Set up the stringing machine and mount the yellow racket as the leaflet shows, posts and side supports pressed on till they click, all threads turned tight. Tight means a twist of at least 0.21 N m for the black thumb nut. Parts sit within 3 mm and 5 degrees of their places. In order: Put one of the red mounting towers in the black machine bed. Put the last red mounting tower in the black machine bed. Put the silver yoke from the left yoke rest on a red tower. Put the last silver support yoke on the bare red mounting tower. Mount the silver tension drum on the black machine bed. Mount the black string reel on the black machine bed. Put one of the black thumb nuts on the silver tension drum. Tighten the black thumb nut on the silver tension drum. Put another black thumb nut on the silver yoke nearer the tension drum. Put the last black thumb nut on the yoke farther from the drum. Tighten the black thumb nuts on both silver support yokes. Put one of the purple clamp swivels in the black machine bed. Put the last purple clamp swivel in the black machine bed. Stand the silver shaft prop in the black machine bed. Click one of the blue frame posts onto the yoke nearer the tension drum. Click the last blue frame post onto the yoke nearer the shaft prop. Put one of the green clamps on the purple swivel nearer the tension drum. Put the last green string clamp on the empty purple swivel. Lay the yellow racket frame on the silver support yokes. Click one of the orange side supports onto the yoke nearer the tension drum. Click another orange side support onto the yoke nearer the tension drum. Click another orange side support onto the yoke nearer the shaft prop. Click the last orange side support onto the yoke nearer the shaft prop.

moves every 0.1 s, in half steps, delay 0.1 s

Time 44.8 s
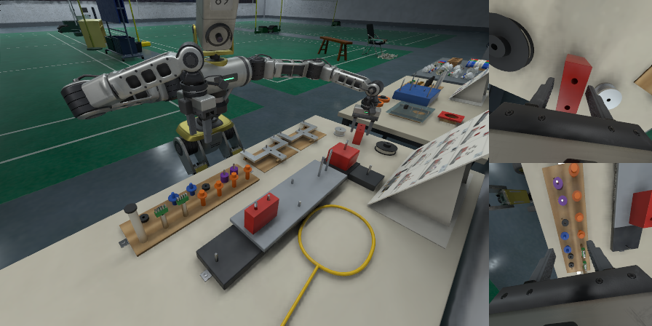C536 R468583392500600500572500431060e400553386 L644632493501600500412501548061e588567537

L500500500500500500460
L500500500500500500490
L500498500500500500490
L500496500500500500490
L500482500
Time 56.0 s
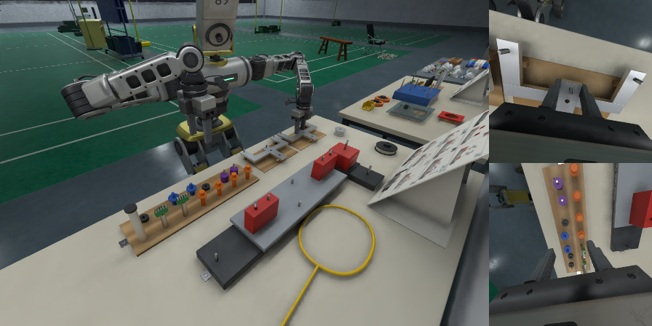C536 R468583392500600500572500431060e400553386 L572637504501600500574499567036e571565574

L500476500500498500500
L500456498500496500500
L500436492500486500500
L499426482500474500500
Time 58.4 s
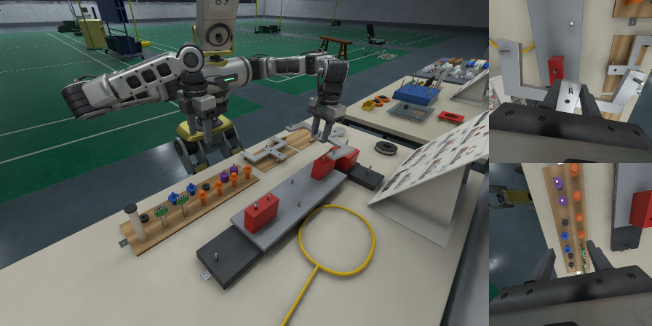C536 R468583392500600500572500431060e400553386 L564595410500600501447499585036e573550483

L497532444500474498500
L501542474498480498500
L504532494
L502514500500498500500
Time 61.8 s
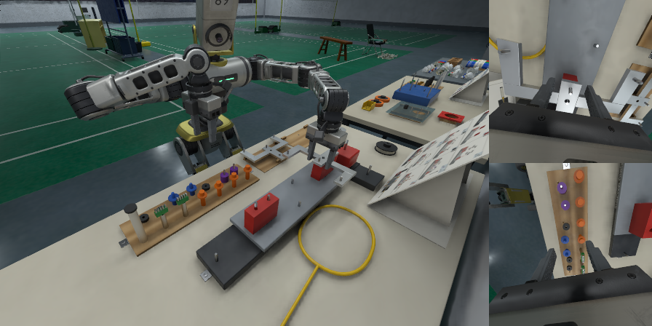C536 R472586397500600500579500438057e404553384 L563611400499600501433499574058e564558471

R549530561500462500500 L508450544500502498500
R551530561500462500500e573494486 L514456573500504500500
R551530563502462500500e576494490 L519470593
R551530561502462500500e580498494 L519480599500502502500
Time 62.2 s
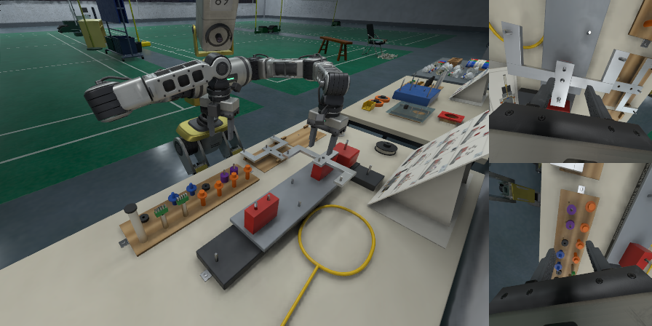C536 R483593411500600499593500463057e420552380 L565601409501600501434500575058e571552480

R551530561500464498500 L519486599502504500500
R551530561500464498500 L519486599502504500500
R551530561502462500500 L519486599
R551530561502462500500 L519486601502502502500
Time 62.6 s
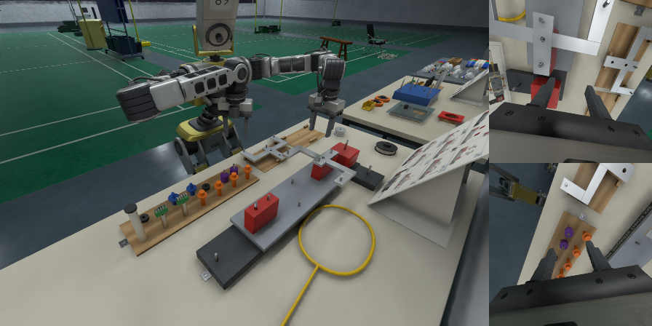C536 R495599424500600499600500491057e439552380 L570597431501600500436500576058e583551501

R551530561500462498500 L519486601502504502500
R549530561500464500500 L519486599500504500500
R549530561500464500500 L519488599
R551532561500462498500e576512536 L519488601502502502500
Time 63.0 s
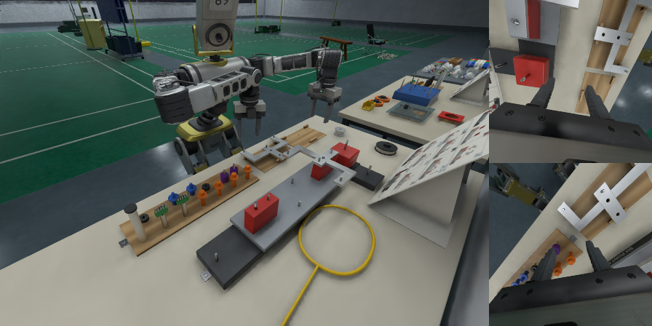C536 R506606438500600500598500521057e459555384 L574594453501600500437501578058e587552523

R551530559500462498500e572508542 L519486601502504502500
R551530561500464500500 L519486599
R551532561502464500500 L519486597502504500500
R547536558502464500500 L519486593
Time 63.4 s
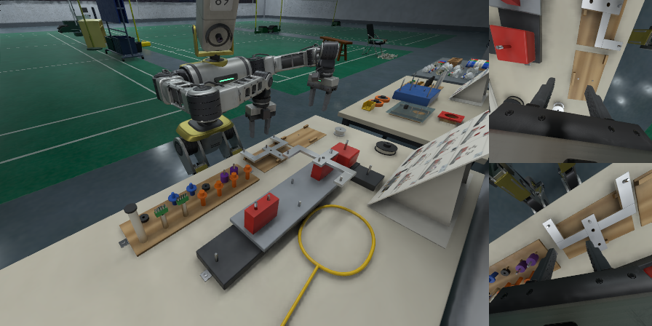C536 R518613452500600499588501548057e476558394 L578591475500600500439500579058e586555544

R536540542500470498500 L514488579500502500500
R523540527500478498500 L511492559
R511526513 L506496530
hold
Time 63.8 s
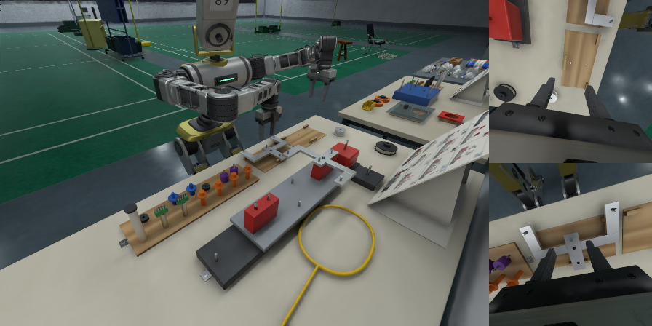C536 R526622462500600500574500567057e485563402 L582588492501600499440501580058e580558560

L500500500
R500498498500500500500
hold
R500506500
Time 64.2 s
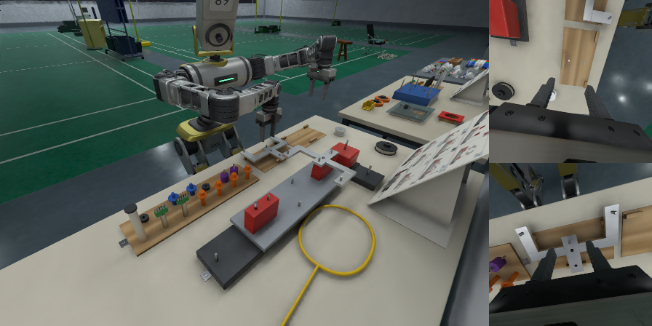C536 R526623462500600500574500568057e486563403 L582588493501600500440500580058e580558561

R500534496
R498560494
R500562496
R500550498
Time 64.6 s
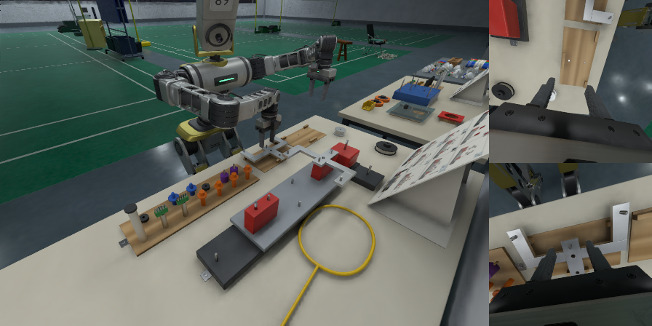C536 R526632461500600500574500567057e486567402 L582588493501600500440500580058e580558561

R500528500
hold
hold
hold
R500500500500500500460
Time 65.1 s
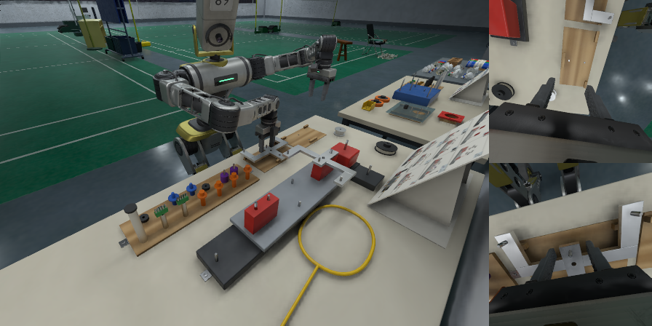C536 R526637461500600500574500567057e485571403 L582588493501600500440500580058e580558561

R500500500500500500460
R500500500500500500460
R500500500500500500490
R500498500500500500490
R500498500500500500490
R500486500
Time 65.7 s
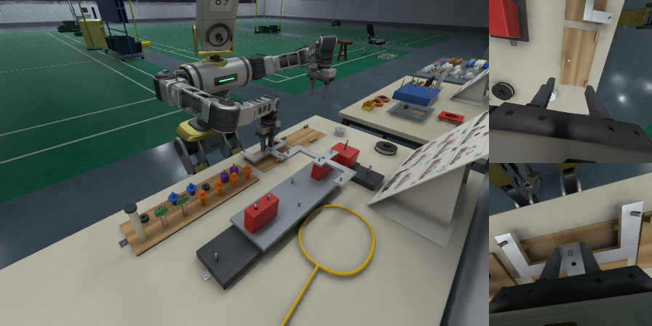C536 R526637461500600500574500567035e485571403 L582588493501600500440500580058e580558561

R500468500500502500500
R500446500500508500500
R500428500500520500500
R500416498500528500500
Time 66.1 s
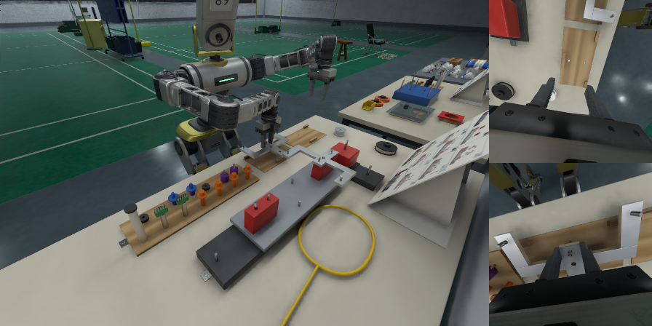C536 R526631461500600500576500565035e485567402 L582588493501600500440500580058e580558561

R500408492500532500500
R499412476500534500500
R499424452500536500500
R498446430500536500500
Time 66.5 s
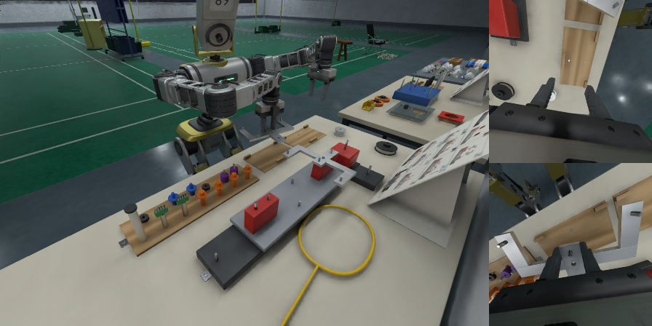C536 R526609457500600500591500542035e481556399 L582588493501600500440500580058e580558561

R497468414498536500500
R497484406498534500500
R497492404500534500500
R497494404500536500500
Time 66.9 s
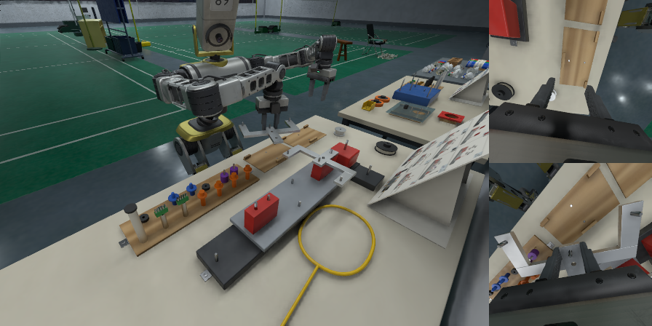C536 R525603441500600500598500519035e472554392 L582588493501600500440500580058e580558561

R497494404498536500500
R497494404498534500500
R497492404500534500500
R497492404500536500500
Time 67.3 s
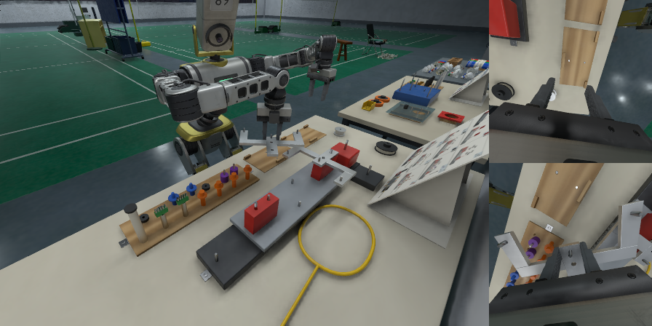C536 R525602419500600500600500491035e461555385 L582588493501600500440500580058e580558561

R497494404498536500500
R497494404498534500500
R497492404500534500500
R497492404500534500500
